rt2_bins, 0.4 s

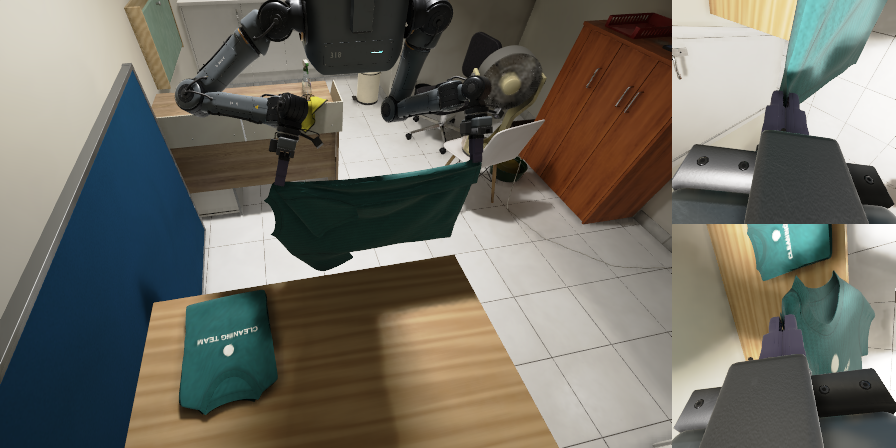R 405 -295 1218, 55 -31 -78, -82 -1 -57, 4. L 402 324 1217, 57 0 -82, -82 -1 -57, 4. Base. Camera 1142 -273 1838, -65 13 -75, 18 98 1

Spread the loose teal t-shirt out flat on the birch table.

0 128 128 100 128 128 128 255 128 128 100 128 128 128 249 128 128 128
